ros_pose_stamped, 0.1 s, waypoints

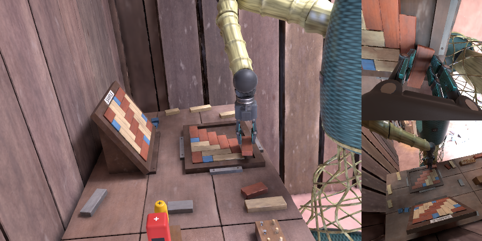R 439 -54 83, -1 0 -100, -100 -6 1, 39. Base. Camera 408 970 642, 25 -87 -42, -97 -23 -10
pose: {position: {x: 0.4392, y: -0.0536, z: 0.0825}, orientation: {x: 0.729, y: -0.685, z: -0.003, w: 0.004}}
gripper: {position: 0.0388}
base: {forward: 0.0000, left: 0.0000, turn_left: 0.000}

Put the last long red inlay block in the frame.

pose: {position: {x: 0.4481, y: -0.0754, z: 0.0781}, orientation: {x: 0.784, y: -0.620, z: -0.004, w: 0.005}}
gripper: {position: 0.0000}
